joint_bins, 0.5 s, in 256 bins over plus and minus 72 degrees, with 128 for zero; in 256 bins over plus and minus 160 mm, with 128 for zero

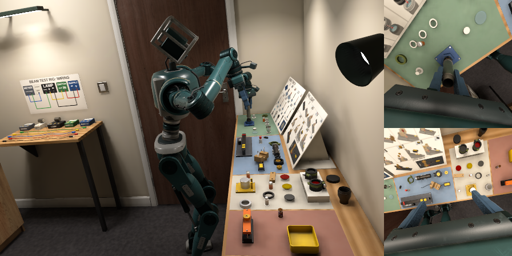R joints 101 74 -65 128 -80 109 -118, 355 -308 362, 28 -4 -96, -14 -99 0, 110. L joints 92 62 -104 96 -90 78 151, 467 347 124, -1 0 -100, -89 -45 1, 25. Torso joints 441. Base. Camera 155 -1592 723, -4 94 -34, 99 0 -14

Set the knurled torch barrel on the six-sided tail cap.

128 128 128 128 128 128 128 255 126 128 128 128 127 126 128 39 128 128 128 128
